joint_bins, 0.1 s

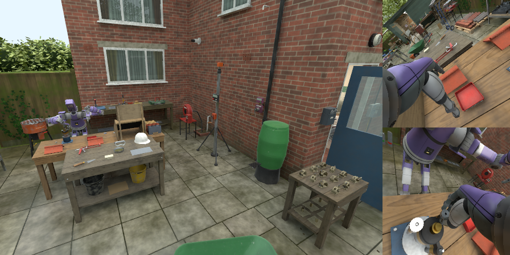R joints 127 31 -84 77 129 -97 -86, 496 -82 976, 0 2 -100, -73 68 1, 18, tips 16 30 124, 24 63 125, 6 64 125, -10 43 56. L joints 134 64 -65 114 80 -96 48, 499 253 1098, 0 0 -100, -100 0 0, 72, tips 15 12 123, 15 -106 124, 6 -44 74, -10 -40 66. Torso joints 336. Base. Camera 4046 599 2097, -86 39 -34, 41 91 1

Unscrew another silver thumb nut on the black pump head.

137 116 113 117 131 112 88 9 128 128 128 128 128 128 128 128 128 128 128 128 129 128 127 128 129 128 128 191 128 128 128 128 128 128 128 128 128 128 128 128 127 128 128 128
